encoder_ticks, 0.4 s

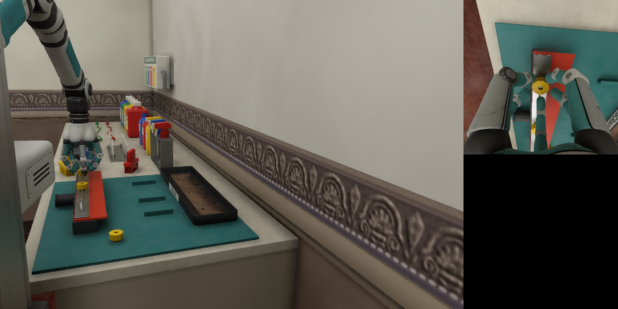R joints 3 54 76 0 50 125, 703 -30 81, 0 0 -100, -62 -79 0, 39, tips 0 -28 146, 26 -8 146, 16 21 146, -16 23 146, -26 -9 146. Torso joints 739. Camera -502 -309 411, 96 -17 -23, -17 -99 3
2079,2659,2915,2047,2619,3475,39,0,-28,146,26,-8,146,16,21,146,-16,23,146,-26,-9,146,739

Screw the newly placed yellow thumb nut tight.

2080,2660,2913,2048,2619,2913,41,0,-28,147,27,-9,147,17,22,147,-17,24,147,-27,-8,147,739
